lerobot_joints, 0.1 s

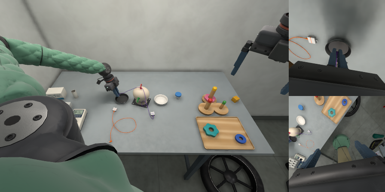R joints 101 31 -79 124 107 -98 95, 543 12 538, 0 0 -100, 0 -100 0, 110. L joints 83 90 -118 100 107 -49 -67, 528 662 54, 7 -34 -94, 91 41 -8, 7. Torso joints 818. Camera 122 58 777, 52 45 -73, 65 -76 0
{"right_j1.pos": 101.5, "right_j2.pos": 30.7, "right_j3.pos": -79.4, "right_j4.pos": 123.9, "right_j5.pos": 107.2, "right_j6.pos": -97.8, "right_j7.pos": 95.3, "right_grip.pos": 100, "left_j1.pos": 82.8, "left_j2.pos": 89.8, "left_j3.pos": -118.4, "left_j4.pos": 100.3, "left_j5.pos": 107.1, "left_j6.pos": -48.8, "left_j7.pos": -67.5, "left_grip.pos": 6, "t1.pos": 817.8}

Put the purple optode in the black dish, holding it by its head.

{"right_j1.pos": 101.5, "right_j2.pos": 30.7, "right_j3.pos": -79.4, "right_j4.pos": 123.8, "right_j5.pos": 107.2, "right_j6.pos": -97.8, "right_j7.pos": 95.3, "right_grip.pos": 100, "left_j1.pos": 82.8, "left_j2.pos": 89.7, "left_j3.pos": -118.4, "left_j4.pos": 100.2, "left_j5.pos": 107.2, "left_j6.pos": -48.8, "left_j7.pos": -67.5, "left_grip.pos": 4, "t1.pos": 817.7}
